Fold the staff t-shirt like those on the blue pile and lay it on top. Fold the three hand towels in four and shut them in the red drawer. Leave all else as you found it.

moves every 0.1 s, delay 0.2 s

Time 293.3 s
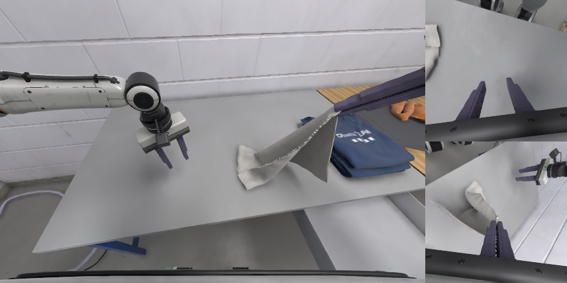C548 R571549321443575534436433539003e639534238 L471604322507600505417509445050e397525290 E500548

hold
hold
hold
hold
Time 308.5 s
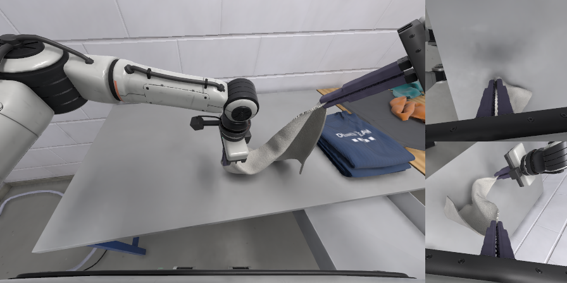C548 R567548328450577540440436548003e637534248 L511601322498599517485483597006e439522303 E500548

R493500512500504500500 L476474509505500502500
R493500512500504499500 L476475509505500502500
R493500513500504499500e495495513 L475474509505500501500
R492500513500504500500 L475474510505500501500
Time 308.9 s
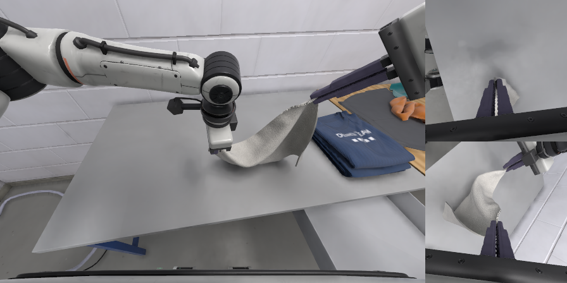C548 R564548333453577542443436552003e636534253 L500590325496597525485475596006e429515301 E500548

R492500514500505500500 L475475510505500501490
R492500514499505500500 L475475510505499501500
R492500515499504500500 L475475512506500501500e479487487
R491500516500504500500 L475475512506500501500
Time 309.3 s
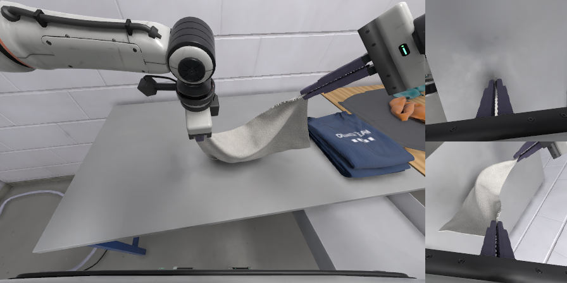C548 R560549339456578545446437556003e633533259 L489579329495594533485467593006e418510297 E500548

R491500516500504500500 L474476512505500502500
R490500516500505499500 L474476513505500502500
R490500517500505499500 L474476514505500501500
R490499518500504500500 L473476514506500501500
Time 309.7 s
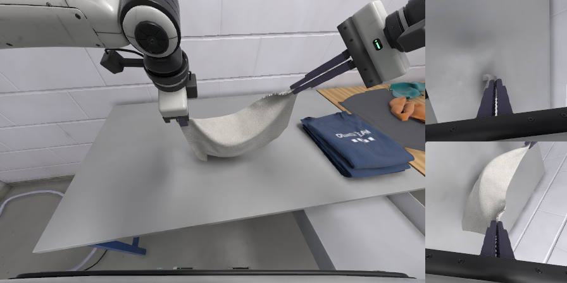C548 R556549346459578547449438560003e630532267 L478568334494591540486459590005e409506291 E500548

R490500518500504500500 L473476515506499501500
R490500518500504500500 L474477515506499501500
R491500517501504500500 L477480514505500501500e486497487
R492500514501503500500 L480484512504500501500e488497489
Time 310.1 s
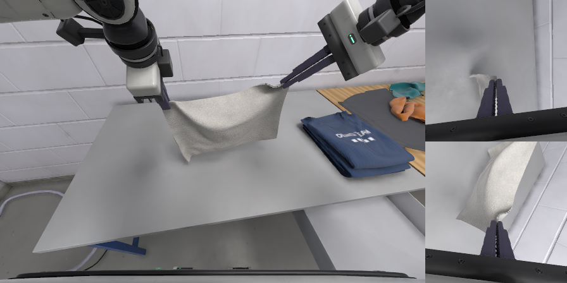C548 R552549354462579549453439563003e624531275 L466557340492588547486452587005e400504285 E500548

R494500510500503500500 L485488510504500501500
R495500508 L489491507
hold
L499498501501500500500
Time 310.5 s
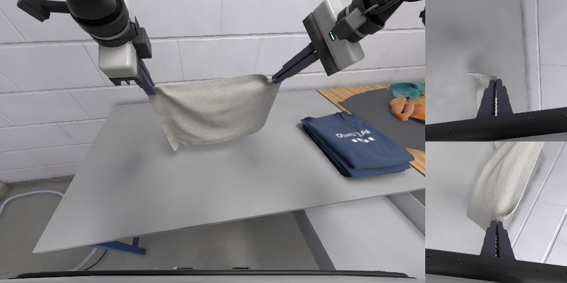C548 R548549360465579551456438565003e620530280 L457550345491585553487447584005e395504280 E500548

R501499500
hold
hold
hold
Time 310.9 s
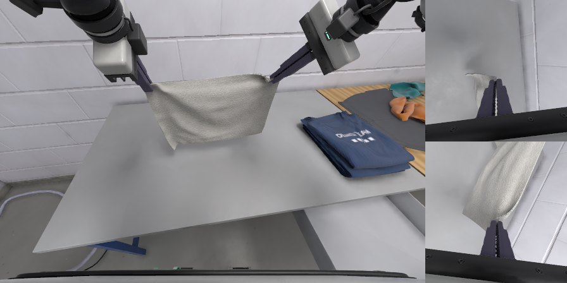C548 R547549361465579551456438565003e619530281 L456549346491584554487446583005e394504280 E500548

hold
hold
hold
hold
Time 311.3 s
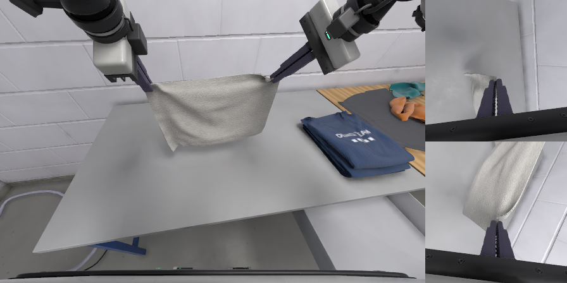C548 R547549361465579551456438565003e619530281 L456549346491584554487446583005e394504280 E500548

hold
hold
hold
hold
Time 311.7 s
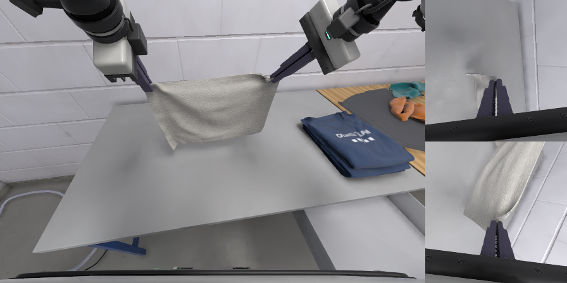C548 R547549361465579551456438565003e619530281 L456549346491584554487446583005e394504280 E500548

hold
hold
hold
hold
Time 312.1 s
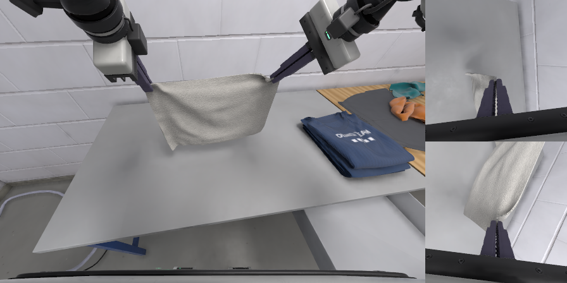C548 R547549361465579551456438565003e619530281 L456549346491584554487446583005e394504280 E500548

hold
hold
hold
hold
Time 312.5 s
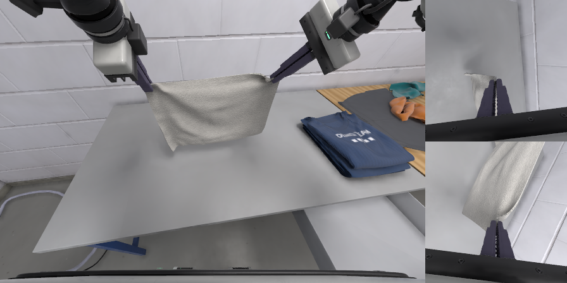C548 R547549361465579551456438565003e619530281 L456549346491584554487446583005e394504280 E500548

hold
hold
hold
hold
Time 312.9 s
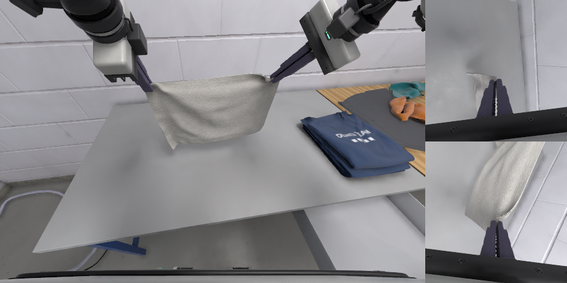C548 R547549361465579551456438565003e619530281 L456549346491584554487446583005e394504280 E500548

hold
hold
hold
hold
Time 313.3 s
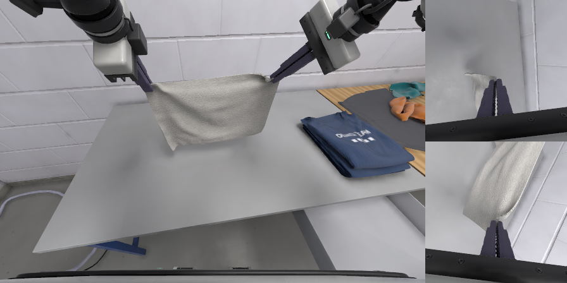C548 R547549361465579551456438565003e619530281 L456549346491584554487446583005e394504280 E500548

hold
hold
hold
hold
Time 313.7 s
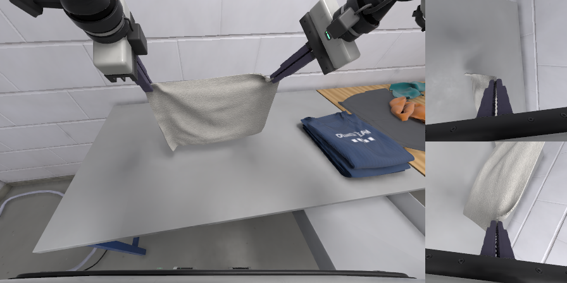C548 R547549361465579551456438565003e619530281 L456549346491584554487446583005e394504280 E500548

hold
hold
hold
R492500501 L492500502
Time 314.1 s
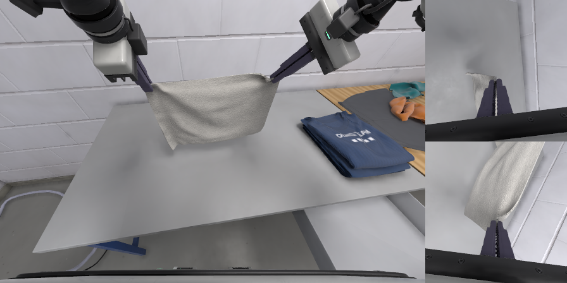C548 R547549361465579551456438565003e619530281 L456549346491584554487446583005e394504280 E500548

R483500503499501499500 L482500503500500500500
R475500504 L473501504499500500500
R470501504499501499500 L468501504499500500500
R466502504499502499500 L464500504499500500500
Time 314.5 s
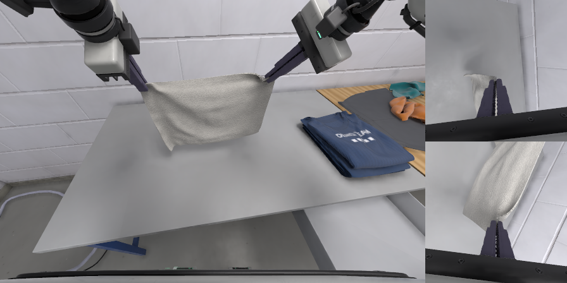C548 R540549362466580550456439566003e615529285 L449549347491584553487446583005e390506277 E500548

R463501503 L462500503498499500500
R464501502499501499500 L463501501e483508482
R468502500 L466502500499500500500e485507482
R471503498499501500500 L470501498498500500500
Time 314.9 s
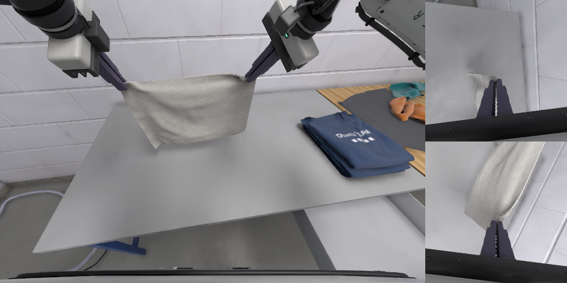C548 R527549363468581550456441568003e607527291 L435549348492586551486449585005e384510272 E500548

R475503497499502500500e484493508 L473502496
R479503495499502499500 L477502495498500500500
R483503493499501499500 L482502494
R488505492498501499500 L487502493498499500500
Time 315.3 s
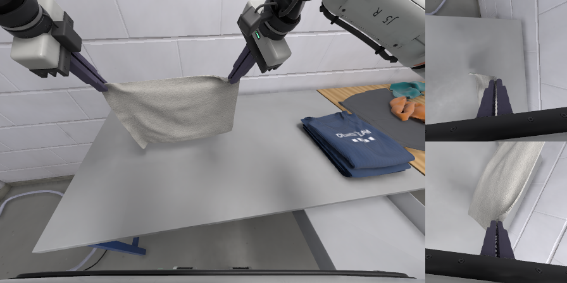C548 R515551362470582549457442570003e598524296 L422550347492587549486451586005e377513264 E500548

R493506492 L492504491498500500500
R496509489498500499500 L496507488497500500500
R499513485497500498500 L498512485495500500500
R501519483496501498500 L500518483494500499500
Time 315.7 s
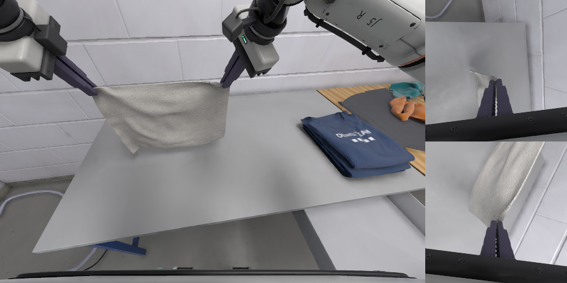C548 R510553358471583548457444571003e594523298 L417551344493588546486453587005e374515260 E500548

R501525481496500498500 L501523481494500499500
R501527479496500498500 L502525480494500499500
R502527479496500498500 L502525479494500499500
R503525479495501499500 L502524479494500499500
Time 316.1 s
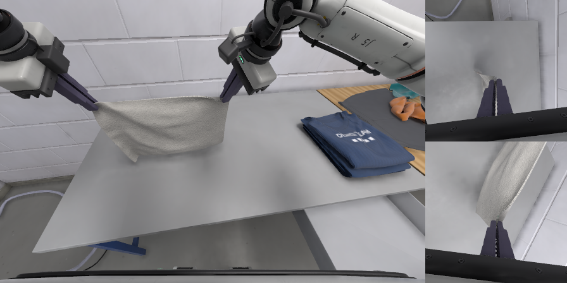C548 R510562351474586543456449574003e595526298 L417560336493592539486461591005e372518258 E500548

R502524479494501500500 L502522479494500499500
R502522479493502501500 L503521479494500499500
R503522479493502502500 L503521479494500499500
R503521479493502502500 L503521479494500500500e496502492
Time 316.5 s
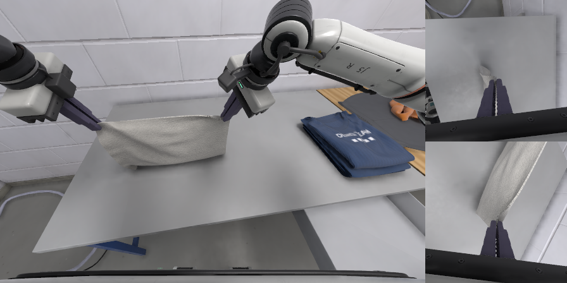C548 R511573341475589537456455578003e598530297 L418570327495595531485469594005e370522254 E500548

R503521479493503502500 L503521479495499500500
R504520479493503502500 L503520479495500499500
R504520478493502502500 L503521478494500499500
R504520478493502502500 L503521478494500499500
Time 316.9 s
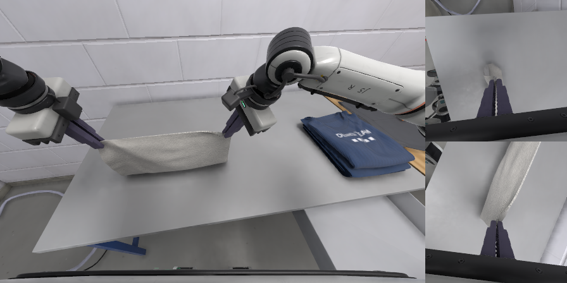C548 R512583331473592528462463585003e602536295 L420580316496597523485477596005e368525250 E500548

R504521478493502502500 L504521478494500499500
R504521478493503502500 L504520478494500499500
R503520478492503502500 L503520478494500499500
R504519478491504502500 L503519477494500499500
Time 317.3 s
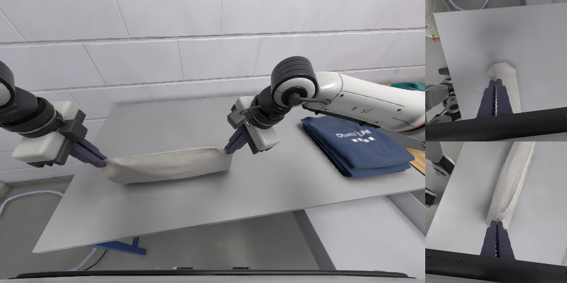C548 R514592321471594520466471589003e606542292 L422590307497599515484485598005e367528248 E500548

R503519478490504503500 L503519477494500499500
R503519478490504503500 L503519478495500499500
R504519478490504502500 L503519478495500499500
R503517480492504502500 L503517480495500499500
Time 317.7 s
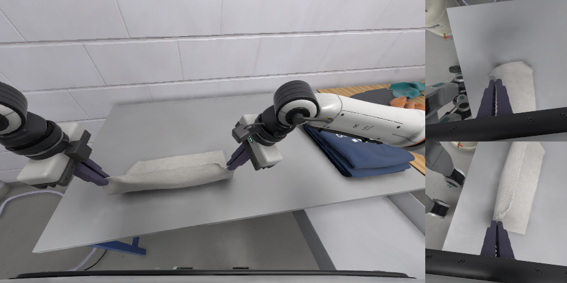C548 R516601311468594508472483594003e610547289 L423598297499600507484493598005e366531244 E500548

R502514483493503502500 L502514483496500500500
R502510487494502501500 L502510487496500500500
R502507491495501500500 L501507491
R501504496
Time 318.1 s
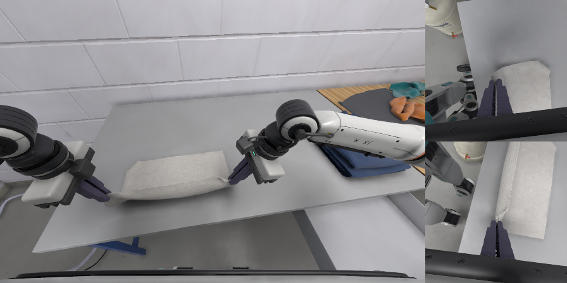C548 R517607304466594499477492597003e612551286 L424605289499600501484499599005e365533243 E500548

L500501499
R500500500 L500500500499500500500
hold
L500500500
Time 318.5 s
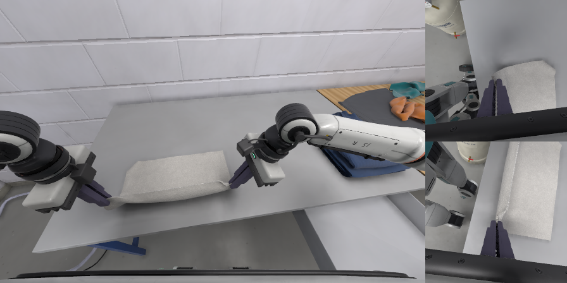C548 R517608303466594497477495597003e613551286 L424605288499600500484500599005e365533242 E500548

R500500501500501500500 L500500501
R499499505499501500500 L500499505499500499500
R498499510498502500500 L499499510498500499500
R497499515496503499500e492495508 L497499515497500500500
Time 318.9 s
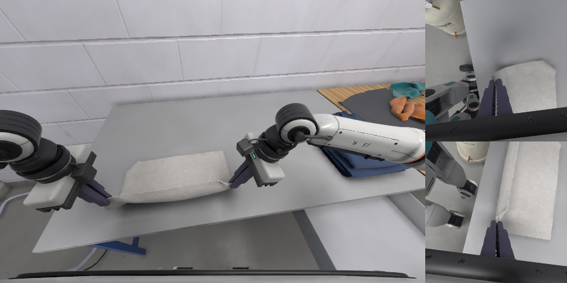C548 R517608303466594497478495597003e613551286 L425605288500600499484500599005e366533243 E500548

R497499519495504498500 L496499519497500500500
R496499523495505497500 L496499523497500499500
R495499525494506497500 L496499525496500499500
R494499526494507497500 L496499525495500500500e508492522
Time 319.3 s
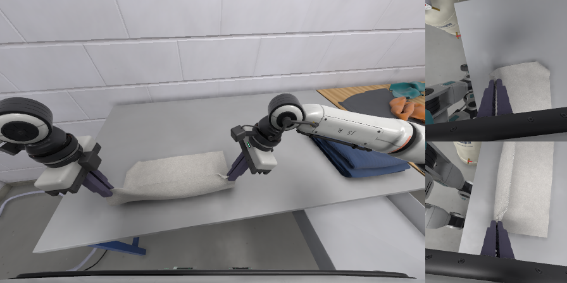C548 R516608310468594493482501598003e609550289 L423605296500600495484505599005e367532248 E500548

R494500525494507497500 L496501525495500500500
R495503525495508495500 L496503526496500499500
R495506525495509494500 L496506525496500499500
R494509525496509493500 L495510525496500500500
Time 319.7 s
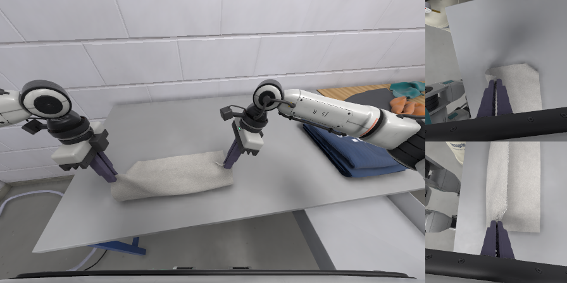C548 R513608321471595487493512599003e600549295 L421605307502599488484512598005e370529258 E500548

R494512525496509493500 L496513524496500500500
R495514523496509493500 L496515523496500499500
R495514522495509494500 L496516522496500499500
R495514521496509494500 L496517521496500500500
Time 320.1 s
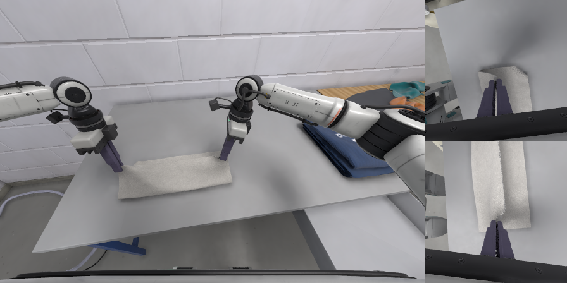C548 R510612332479596483508519598003e588549301 L419610318503598481485519597005e376530268 E500548

R495516519496508494500 L497518519496500500500e516505520
R495518518497508495500 L497519517497500500500e516507519
R496519516497507495500 L497520517497500500500e516509517
R497518513497506495500 L497519514497500499500e514509515
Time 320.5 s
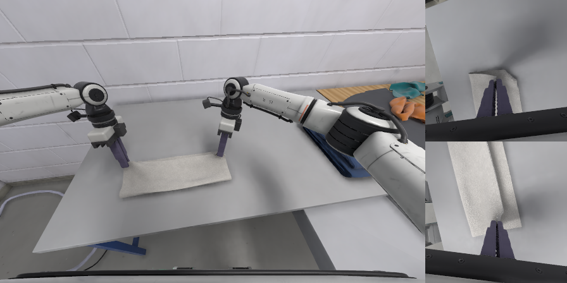C548 R508620342486596477524526594003e570550304 L418619327504596474485527595005e384534280 E500548

R498515511498506496500 L498517511498500499500
R498512509499505497500 L499514508498500500500
R499508506499503498500 L499509506
R499505503 L499505502
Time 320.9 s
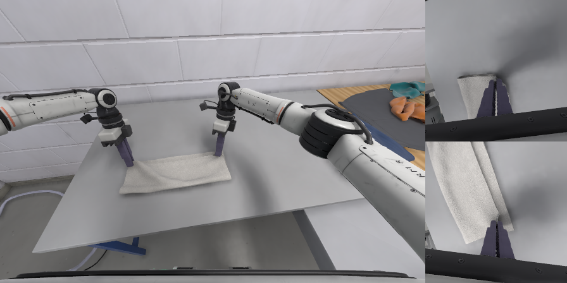C548 R507627347490596474533528590003e558552304 L417626333505595469485531594005e391538286 E500548

hold
L500500500
hold
R500500501500501500500 L500500501
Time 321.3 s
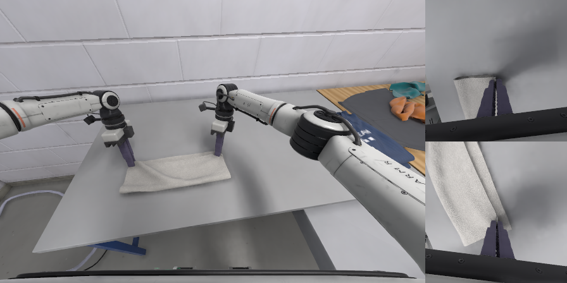C548 R506628348490596474534528590003e555552304 L416628333504595470485531594005e391539286 E500548

R500500507501501499500 L499500506501500500500
R500501513503500499513 L498501512502500500511
R501500515505500498500 L497500514504500501500
R503498514506500498538 L497498512506500501536
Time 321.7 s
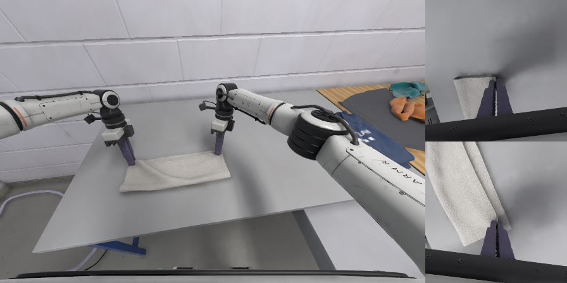C548 R506628350491596475535527590003e553552304 L416628335504596471485530594005e392539287 E500548

R504493513507499497500 L498493512508499501500
R506489512508498497540 L498489512509497502536
R508482506507494498522 L499482506508493502500
R511477500505491498507 L499477498506489501505
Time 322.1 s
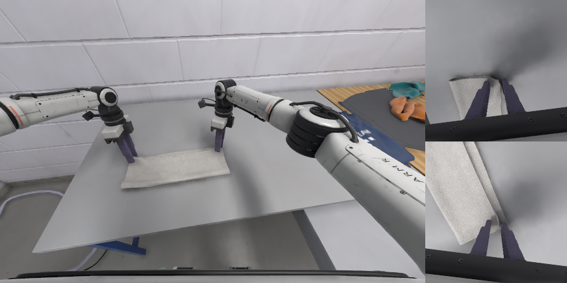C548 R508626356495599486534515593042e554549305 L415625341503598482483518597045e390537285 E500548

R513475497504490499500 L499478494505487501500
R514478495504489499500 L499484493504487501500
R515483495503487500500 L500491493502487501500e491491489
R515487496502486501500 L500495493501487500500
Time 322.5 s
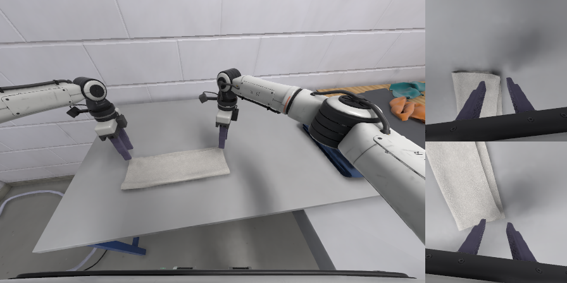C548 R513616356498600492522508597049e563545306 L415617340503599490467510594050e385533280 E500548

R515489496501486501500 L499498493500487500500
R516490495501486501500 L499499494499487500500
R516490495502487501500 L500498494500487500500
R517490495502487501503 L501498493500487500500
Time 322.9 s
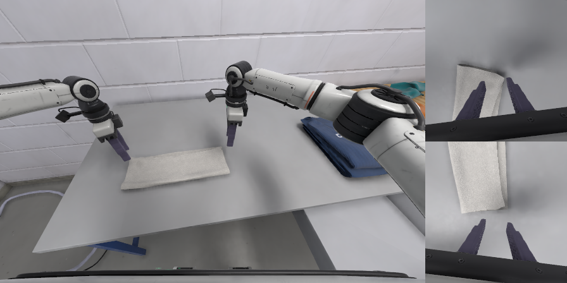C548 R519611354498600496501504600049e574541305 L414615337504600493449508585050e381531276 E500548

R517490495501486501500 L499498493500487500500
R517491495501486501500 L499499494500487500500
R518492495502486501500 L500499494500487500500
R519492495502486501500 L500499493500488500503
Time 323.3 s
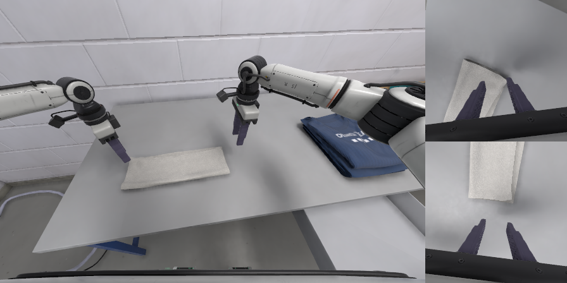C548 R527606352497600498480501598049e584539303 L414614334505600494433508573050e379531273 E500548

R519492495501486501500 L500499493500488500500
R519493495501486501500 L499499494500487500500
R520493495502487501500 L499499494500487500500
R521494494502487501500 L500499494500487500500e497497495
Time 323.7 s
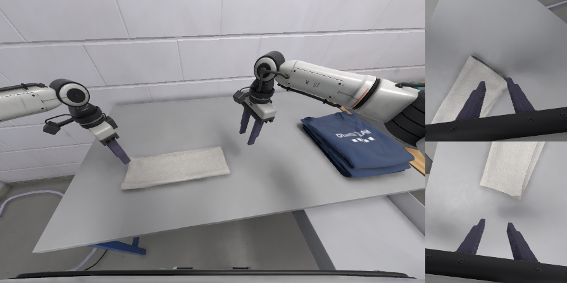C548 R536602349495600501456497590052e595538299 L414614331506600496418508557053e376531269 E500548

R521494494502486501500 L500499494499487500500
R522495494502486501500 L500499494500487500500
R523495494501486501500 L500500494500487500500
R523496494501486501500 L500500494500487500500
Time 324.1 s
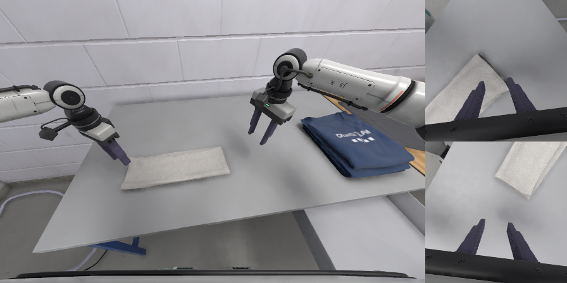C548 R546600347493600504439493579052e605537293 L414614328507600497408508539053e374530266 E500548

R523497494502486501500 L500500494500487501500
R524497494502487501500 L499500494500487501500
R525497494502487501500 L499500494500487500500
R525498494502486501503 L500500494500488500503
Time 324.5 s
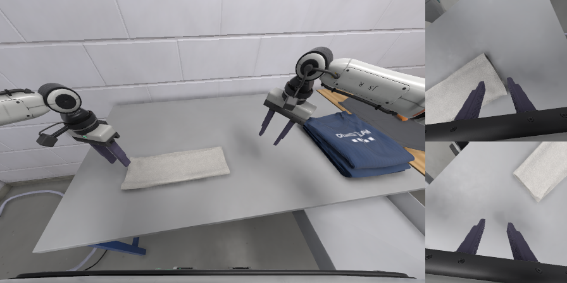C548 R556598344490599505424489564052e614537286 L414613326506600498402507520053e373531263 E500548

R523499495501488501500 L500500495500489500500
R520500495501490500500 L500499496500490500500
R515500496501493500500 L500500497500493500500
R510499498501495500500 L500500498500495500500
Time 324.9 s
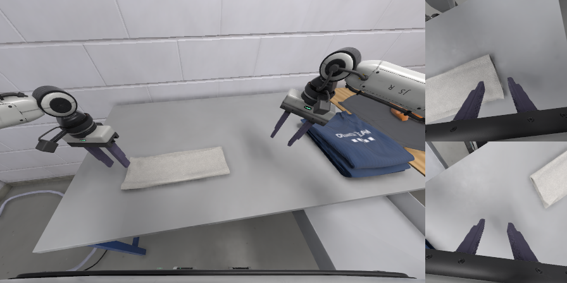C548 R566598342488599506413487548055e621538279 L414613323507600500400507502056e371531260 E500548

R505500499500497500500
hold
R501500500
hold
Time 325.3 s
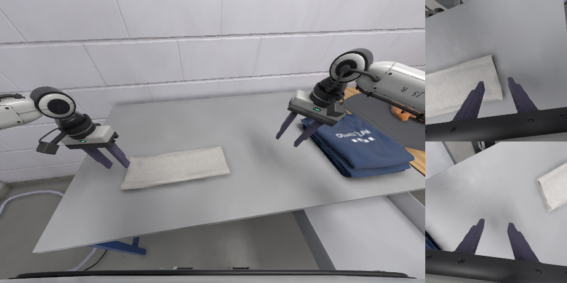C548 R569598341487599506411486543055e622538278 L414613323507600500400507498056e371531260 E500548

L500501500500500500497
L501506500500499500497
L502512499500497499500
L503518499500495499497e501501502
L504523499500494499500
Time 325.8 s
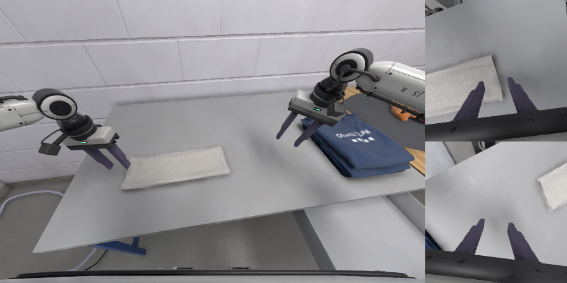C548 R569598341487599506411486543055e622538278 L414616323507600500400507496053e371532260 E500548

L505523500500494498500
L504523500500495498500
L503518500501496499500
L502513499501497499500
